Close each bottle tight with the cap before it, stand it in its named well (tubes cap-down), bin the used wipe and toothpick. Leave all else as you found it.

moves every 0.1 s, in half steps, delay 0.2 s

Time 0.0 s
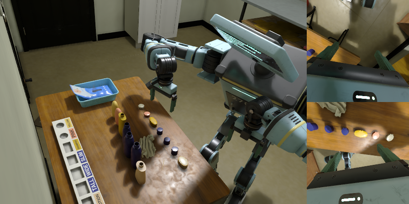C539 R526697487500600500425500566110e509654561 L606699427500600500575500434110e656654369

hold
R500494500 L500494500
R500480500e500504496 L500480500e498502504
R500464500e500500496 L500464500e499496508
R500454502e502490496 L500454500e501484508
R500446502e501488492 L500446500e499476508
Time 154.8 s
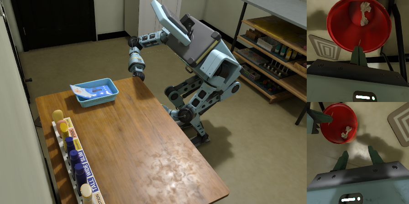C539 R482812629477590464416500554060e483732716 L478833582458591501496500400001e573768555

L498500500500500502540
L502502500500500502540
L502500500500500500528
hold
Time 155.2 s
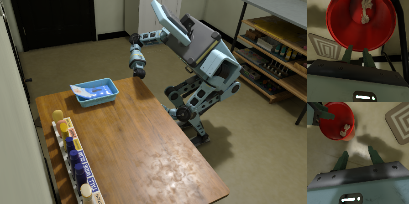C539 R482810634477590464416500554060e484729723 L476833582458591501496500400039e570767557

hold
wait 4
L502498500500500498500
L506486501499500492500
L515466505500500482500
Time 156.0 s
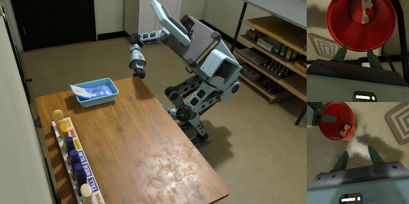C539 R482811634477590464416500554060e484729723 L476833582458591501496500400060e570767557

L523450510500500474500
L529436511499500468500
L527438512499500470500
L519454508500500476500
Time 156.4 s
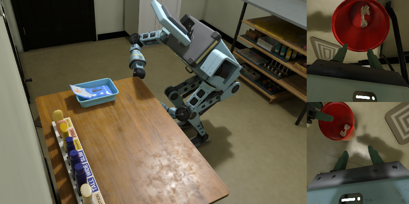C539 R482811634477590464416500554060e484729723 L479826583469595501496500400060e568765556

L513474505501500486500
L506490501499500494500
hold
hold
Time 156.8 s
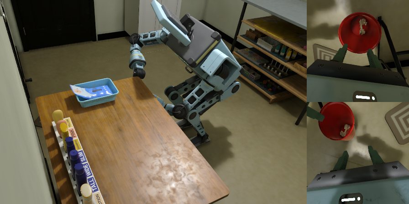C539 R482811634477590464416500554060e484729723 L483816584485599501496500400060e563762556

hold
hold
hold
hold
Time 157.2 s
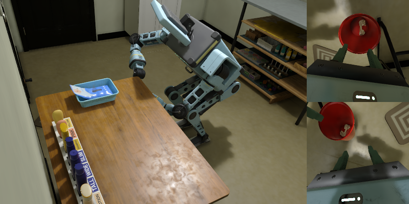C539 R482811634477590464416500554060e484729723 L483816585486599500496500400060e563762556

hold
hold
hold
hold
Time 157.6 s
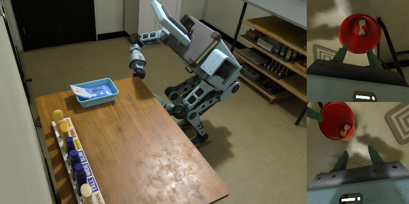C539 R482811634477590464416500554060e484729723 L483816585486599500496500400060e563762556

hold
hold
hold
hold
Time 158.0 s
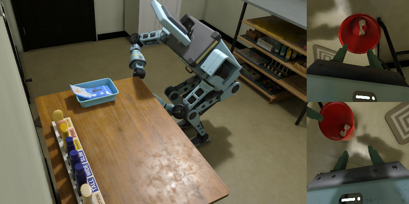C539 R482811634477590464416500554060e484729723 L483816585486599500496500400060e563762556

done
